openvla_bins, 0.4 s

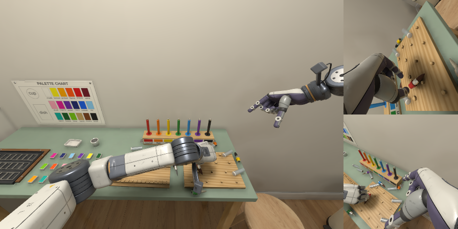R 336 7 535, -56 80 22, -30 -45 84, 72, tips 15 -12 123, 15 106 124, 6 44 74, -10 40 66, -21 39 60. L 121 194 608, -11 46 88, -97 14 -20, 12, tips 15 -28 124, 15 -66 125, 6 -43 74, -10 -40 66, -21 -39 59. Base. Camera 559, 0 -84 -55

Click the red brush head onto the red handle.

128 128 128 128 128 128 191 128 128 128 128 128 128 128 128 128 128 128 128 128 128 128 127 132 129 123 125 126 32 128 128 128 128 128 128 128 128 128 128 128 128 128 128 128 128 128 128
